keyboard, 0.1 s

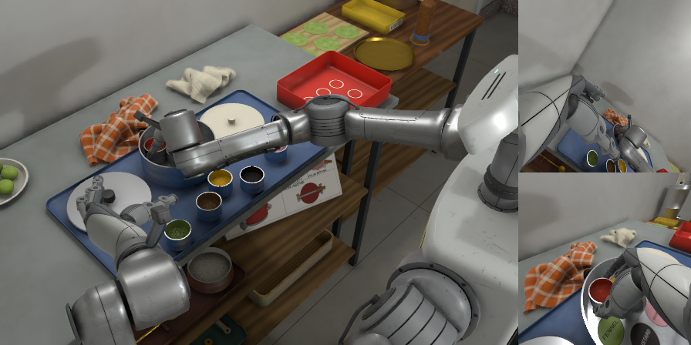R -246 915 1040, -52 84 16, 29 0 96, 37, tips 13 14 134, 16 86 136, 7 48 68, -12 46 61. L -193 641 613, 18 30 94, 98 -1 -19, 104, tips 9 10 133, 25 -112 135, 6 -113 135, -11 -113 131. Base. Camera 966, 1 70 72, 100 -1 0

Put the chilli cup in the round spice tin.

R> z4 thumb 0 -1 0 index 0 1 0
